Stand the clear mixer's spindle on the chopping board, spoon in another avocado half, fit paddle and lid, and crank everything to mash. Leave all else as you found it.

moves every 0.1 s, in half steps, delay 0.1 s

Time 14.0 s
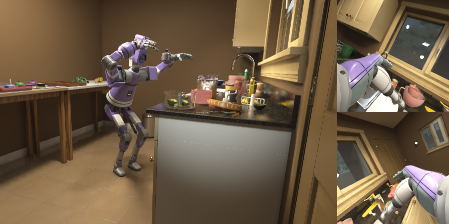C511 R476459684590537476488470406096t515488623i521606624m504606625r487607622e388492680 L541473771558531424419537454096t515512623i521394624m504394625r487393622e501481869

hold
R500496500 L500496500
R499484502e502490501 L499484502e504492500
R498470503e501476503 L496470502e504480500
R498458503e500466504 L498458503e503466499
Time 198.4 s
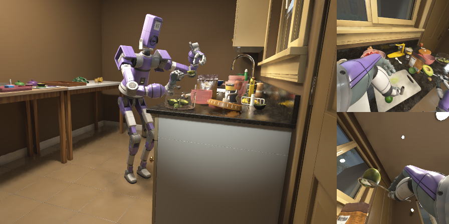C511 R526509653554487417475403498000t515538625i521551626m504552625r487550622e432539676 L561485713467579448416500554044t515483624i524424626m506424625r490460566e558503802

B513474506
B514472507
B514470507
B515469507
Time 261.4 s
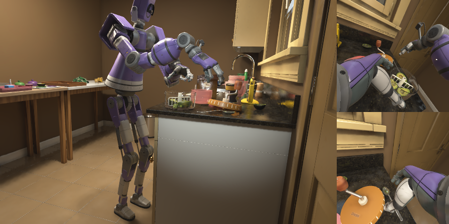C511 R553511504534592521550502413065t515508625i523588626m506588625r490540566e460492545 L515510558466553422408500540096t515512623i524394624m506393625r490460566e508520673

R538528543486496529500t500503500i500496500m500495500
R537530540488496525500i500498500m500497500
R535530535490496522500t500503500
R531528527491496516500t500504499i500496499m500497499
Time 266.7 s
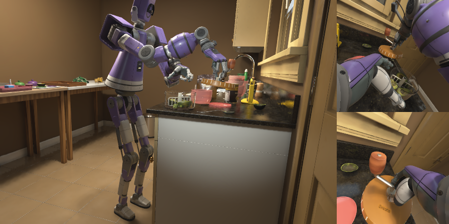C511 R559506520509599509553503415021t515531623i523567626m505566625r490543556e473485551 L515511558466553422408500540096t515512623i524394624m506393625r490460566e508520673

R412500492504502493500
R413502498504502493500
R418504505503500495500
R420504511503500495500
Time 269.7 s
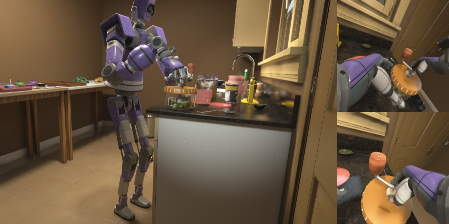C511 R515515525523597512553498415021t515530623i523566626m505565625r490543556e427510548 L515510558466553422408500540096t515512623i524394624m506393625r490460566e508520673

R500508500
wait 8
R500506500500500500500t502522492i499487496m500489496
R500502500500498500500t500502500i500499500m500499500
R500498500496490502500t500499500i500501500m500501500
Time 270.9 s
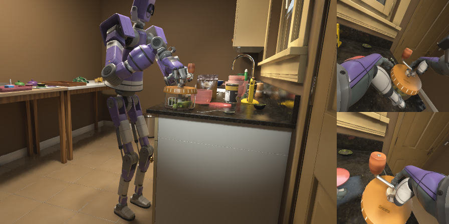C511 R515515525523597511553497415021t515530623i523567626m505565625r490543556e427510548 L515511558466553422408500540096t515512623i524394624m506393625r490460566e508520673

R499496502492482507500t500499500i499501500m500502500
R498494503488474509500t500499500i499502500m500502500
R498492503488470509500t500498500i500502500m500502500
R498490503488470509500t500491500i500506499m500508500r500499503
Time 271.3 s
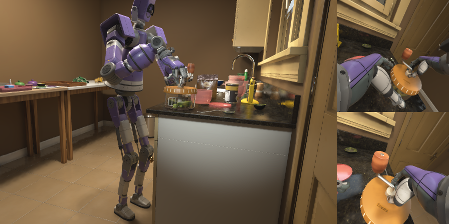C511 R515515525518598508563495422026t516528624i523570626m505568625r490543556e426508546 L515510558466553422408500540096t515512623i524394624m506393625r490460566e508520673

R498490503486468508500t500486500i500512498m501515499r500499505
R498492503486468508500t500483500i500516499m501518499r500499505
R498492503486468508500t500482500i501517500m501518500r500499505
R498494503489474507500t500482500i501516500m500516500r500499505
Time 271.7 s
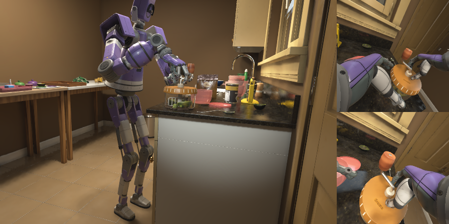C511 R514513525511599502579492439052t515515624i523582625m506582625r490542560e424504542 L515510558466553422408500540096t515512623i524394624m506393625r490460566e508520673

R498494503492478507500t500482501i500513501m500516501r500499504
R499496502495488504500t500484499i500511500m500514500r500499503
hold
Ri500505499
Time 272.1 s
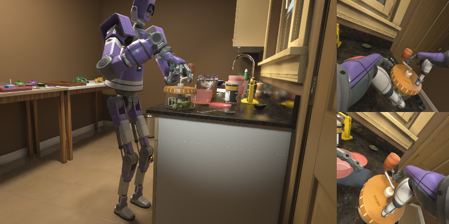C511 R514512526507600497588493452095t515492624i524601626m506602626r490541565e423501539 L515510558466553422408500540096t515512623i524394624m506393625r490460566e508520673

R500502500500500500500
hold
hold
hold
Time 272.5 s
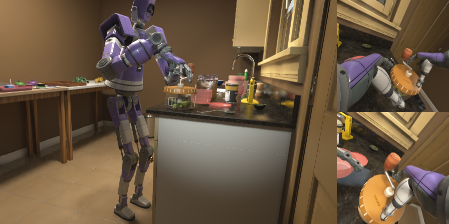C511 R514512526506600497588493452096t515488623i524604625m506606625r490540566e423501539 L515510558466553422408500540096t515512623i524394624m506393625r490460566e508520673

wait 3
Lt500503499i499497499m500499499r500500501
Lt500510496i499489495m499493496r500501511
Lt500518490i498485490m499487492r497479540
Lt502521485i498480485m498481486r495435546
Lt499514488i498486488m498486489r497415527
Lt499508492i499491492m499488491r500435503
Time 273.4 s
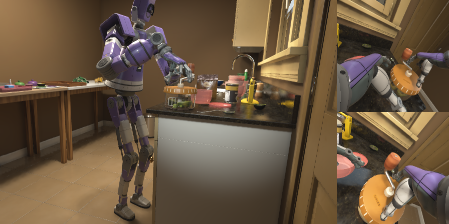C511 R514512526506600497588493452096t515488623i524604625m506606625r490540566e423501539 L515510558466553422408500540096t515529614i522379615m505381618r487441606e508520673

Lt499503497r502471492
Lr501487493
Lm500499499
Rt500497499i500505498m500501500r500500501
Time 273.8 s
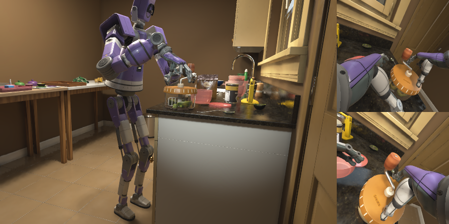C511 R514512526506600497588493452096t515488623i524604625m506606625r490540566e423501539 L515510558466553422408500540096t515536607i521370607m504370609r487375608e508520673

Rt500490495i499514493m500508496r499501513
Rt498483490i498520488m499516490r498521540
Rt501480486i498520486m498517488r496564546
Rt500485488i499515487m498516488r498584525
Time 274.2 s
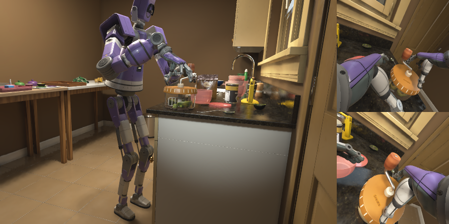C511 R514512526506600497588493452096t515478619i523615620m506614621r489542582e423501539 L515510558466553422408500540096t515537607i521370607m504369608r487370605e508520673

Rt499492492m499510491r500565502
Rt497497497
Rt500499499r500513493
Rt501499499 L501502498
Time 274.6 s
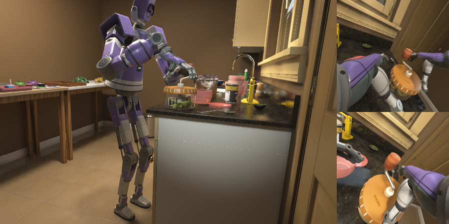C511 R514512526506600497588493452096t514464607i522630608m504630609r488623609e423501539 L515510558466553422408500540096t515537607i521370607m504369608r487370605e508520673

R500508500 L503508488497500501500
R500516500r500502499 L505516475494500503500
R500522500 L510526464490498506500
R500524500 L512530456487498506500
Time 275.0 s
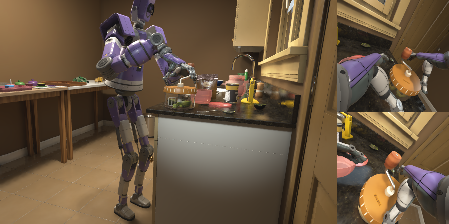C511 R514513526506600497588493452096t515464606i522630607m504630608r487631605e423502540 L516512555466551421408500540096t515537607i521370607m504369608r487370605e507520672

R500524500 L511532453485498505500
R500524500 L511532453485498505500
R500522500 L513534454485498505500
R500522500 L513538454484498507500
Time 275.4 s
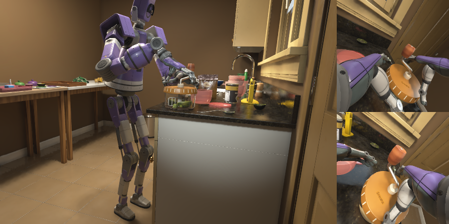C511 R514518526506600497588493452096t515463606i522630607m504630608r487631605e421504541 L518518546465542416408500539096t515537607i521370607m504369608r487370605e503521667

R499522502 L510542464483498506500
R499522502 L506546474483498506500
R500514500 L502550480484498507500
L500548484484500507500
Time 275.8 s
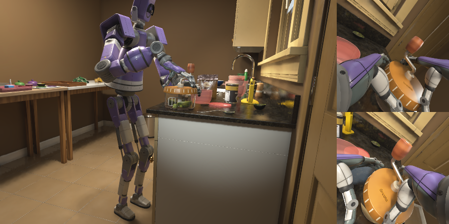C511 R514523526506600497588493452096t515463606i522630607m504630608r487631605e420505543 L520526537463530412408500538096t515537607i521370607m504369608r487370605e498522662

L498542483487500506500
L495528481491500504500
Rm500500501 L494518478
L493510477499498502500
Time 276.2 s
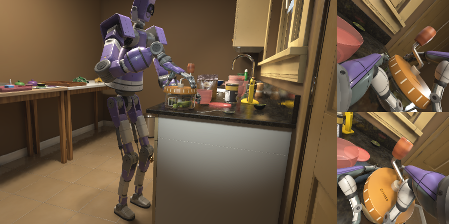C511 R514523526506600497588493452096t515463606i522630607m504630608r487631605e420505543 L519534534462520410408500539096t515537607i521370607m504369608r487370605e495521658

Rm499500501 L493504477
Rt500501501 L491504481500500500500e498494480
L495502485t499499500
hold
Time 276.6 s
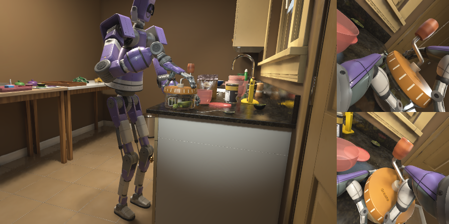C511 R514523526507600496588493453096t514463606i522630607m504631608r487631605e420505543 L518536530462519409408500538096t515537606i521370607m504369608r487370605e494520654

Rt502501500 Lt499499500
Rm500498501
Li500502502m500503502r500502502
R501506498 L501500498i500505504m500506504r500504504
R501510498t502500501m501497502 L500500500i500505504m500506504r500505504
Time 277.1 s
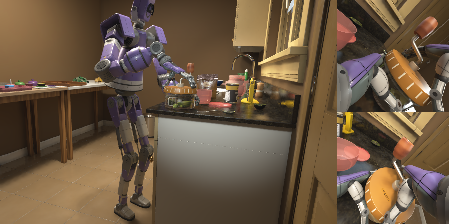C511 R514523526507600496588493453096t514464606i522630607m503632608r487631605e420505543 L517536529462519410408500539096t515537606i521371607m504370609r487370605e494520653

R501512498 Li500501500m500505504r500505504
R501516498 Lt500496503i500503501m500501500r500505504
R501520498t502501501 Lt500495504i500503502
R501522498 Li500504503
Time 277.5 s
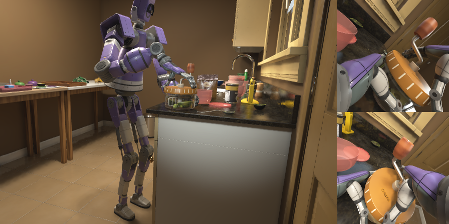C511 R514523525507600496588492453096t515463606i522630607m504631608r487631605e419505543 L517536529462519409408500538096t515536606i521373609m504374612r488376610e494520653

Rm500497502
Rt501501501 Li500505503m500502501
hold
Ri499500500
Rm500496503
hold
R503522499501502503500t500501501 Lt499498501m500502501r500502501
R502522501501508503500
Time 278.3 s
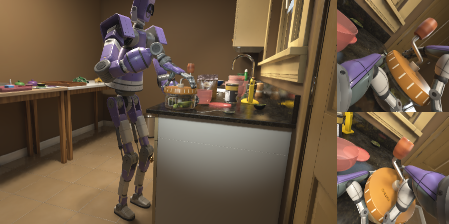C511 R514524525507600496588492453096t516463606i521630607m504631607r487631605e420505543 L517536529463519409408500538096t515534608i521373609m504374611r487377611e494520653

R502522501503516502500
R502524501503522502500i500499500m499495504
R502524501502524501500
R502524501501524503500t502501501
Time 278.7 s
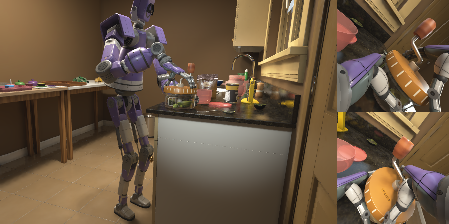C511 R514524526507600495583492445096t514464606i521630607m505632607r487631605e421507544 L517536529463519409408500538096t515535607i521373609m504374611r487377611e494520653

R503524499502524504500
R502524501502524504500t503501501m498494504
R502524501503524502500
R503524499503526502500m496493504 Lt500499501i500505503
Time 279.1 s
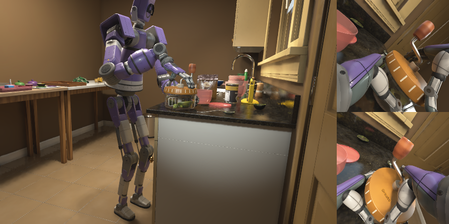C511 R514524526506600494574492433096t513464606i521629607m506632607r487631605e425509547 L517536529463519409408500538096t515535607i521373609m504374611r487377611e494520653

R503524499503528502500t506501500
R502526501502528504500t507501501
R502526501502528504500t509501501m494492505
R502526501503528502500t511501502
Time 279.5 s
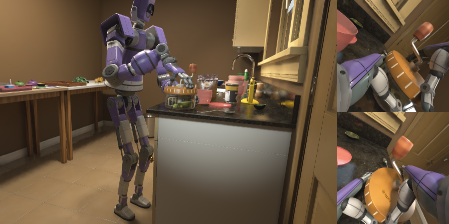C511 R515524526505600494562492422096t510463605i521630607m507632607r487631605e429511549 L517536529462519409408500538096t515535607i521373610m504374612r487377612e494520653

R502526501502530501500t513501501i499500500m493491505
R503526502502530501500t515501501m493490505
R505526503503530502500t517501501
R507526504503532502500t519501502m495490506
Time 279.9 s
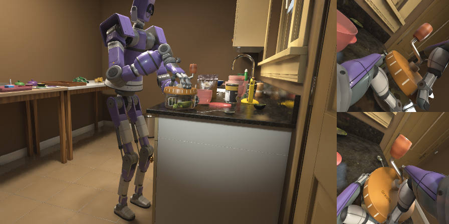C511 R514524526504600493549492414096t507464605i521630607m504632607r487631605e433512551 L517536529462519409408500538096t515535607i521373610m504374612r487377612e494520653

R505528503501532503500t519502502m494489506
R503528502502530501500t519502501
R503528502502528501500t520502501m495488506
R505528503503522502500
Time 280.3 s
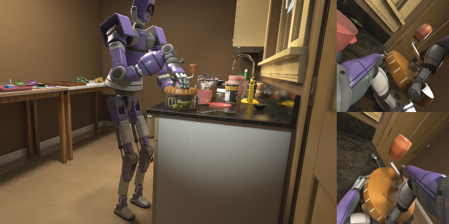C511 R515524526503600492536492407096t510463605i521630607m504632607r487631605e437513554 L517536529462519409408500538096t515535607i521373610m504374612r487377612e494520653

Rt521503501
Rt521503502m495487507
Rm496487507
hold
R503532502t519504501m496486507
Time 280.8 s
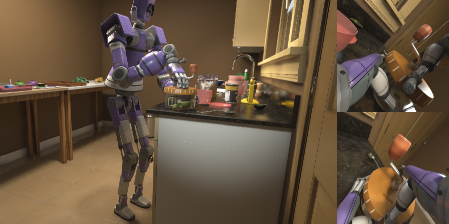C511 R515524526503600492531492405096t514463606i521630607m504632607r487631605e439513555 L517536529462519409408500539096t515535607i521373610m504374612r487377612e494520653

R503534502t518504501
R505536503502516504500
R505536503502520504500t517504502m496485508
R505536503503522502500
R506536501502522501500t517504502
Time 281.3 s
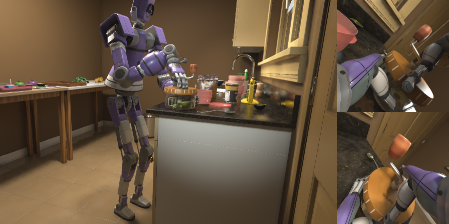C511 R515524526503600492527492404096t513463605i521630607m504632607r487631605e440513555 L517536530462519409408500539096t515535607i521373610m504374612r487377612e494520653

R506536501503522502500t516504502m495484508
R506536501502522504500 Li500505503m500503501
R503536502502520504500m494483508 Lm500503502
hold
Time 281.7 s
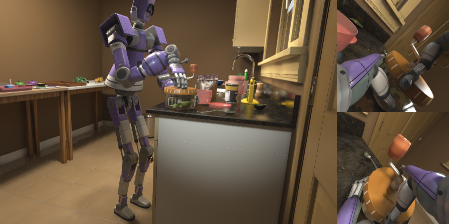C511 R515524527502600492521491403096t511463605i521630607m505632607r487631605e442513556 L517536530462519409408500539096t515535607i521373610m504374612r487377612e494520653

R504536500
Rm493482508 Lt501498501
hold
R504536500503516502500e506504510
R504536500503522502500m493481508e510504511
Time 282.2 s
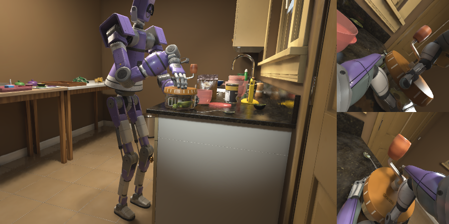C511 R515524527502600492520492402096t510463605i521630607m505632607r487631605e443513557 L517536530462519409408500538096t514535607i521373610m504374612r487377612e494520653

R504536500503526502500t519504502
R504536500503526502500
R506536501503524502500t520504503m493481509
R506536501503524502500
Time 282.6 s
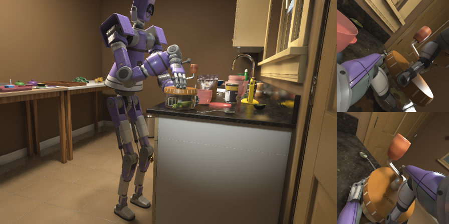C511 R515524527502600491512491401096t509463605i521630607m505631607r487631605e445513557 L517536530462519409408500539096t514535607i521373610m504374612r487377612e495520653

R504536500503522502500t521504503m493481509
hold
hold
R503526499503504502500t522504502m493480508
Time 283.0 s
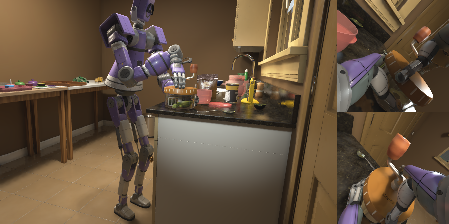C511 R516524527501600491507491401096t509463605i521630607m504631608r487631605e446512558 L517536530462519409408500539096t514535607i521373610m504374612r487377612e495520653

R503516499503494502500
R503506499503490502500t521505502m495480508
R500496500503488502500t514505502
R499494502504482500500t506504501m501485506
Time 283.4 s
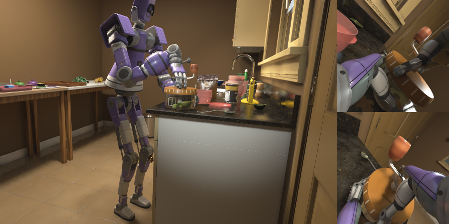C511 R516523527501600491516491402096t528465606i521630607m497625610r485631605e445512556 L518536530462519409408500539096t515536607i521374610m504375613r487378612e494520654

R497496501504474500500t500501500m502491504 Li499505503m500501500
R496502500504468500500t488497499m502497502
R497504498502468501500t486495498m502502500
R498510499502474501500m503505499
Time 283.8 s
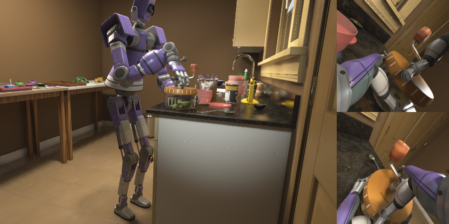C511 R515522527502600492535492407096t524467608i521630607m499616615r486631605e440512554 L518536529463519409408500538096t515536606i520374610m504375612r487378612e494520653

R498516499503482499500t494498498m501507497
R498524499t497499499m502508497
R500530500m502508497
R500534500m503507498 Li501505503
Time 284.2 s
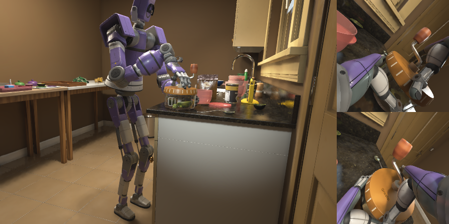C511 R515523526504600492545491411096t515463606i521630607m501625610r487631605e435512553 L517535529463519409407500538096t515535607i520374610m504375612r487378612e493520653

R501536498505504503500m504505499
R501536498504510505500m504502500
R503534499502516504500t501501501m504500501
R504534498503520502500 Lm500502501
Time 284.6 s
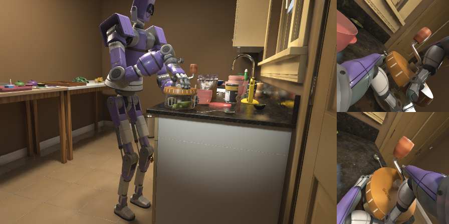C511 R515524527504600492541492409096t512463606i521630606m505633606r487631605e436513554 L517535529463519409407500538096t515535607i520374610m504375612r487378612e493520653

R504534498502526501500t506500501i500499501m501498503e514506513
R502534497501528503500t510500501m499496504e517506515 Lr500502501
R502532497501530503500t515499501e519506518
R504532498502530501500t518499501i497498502m497493505
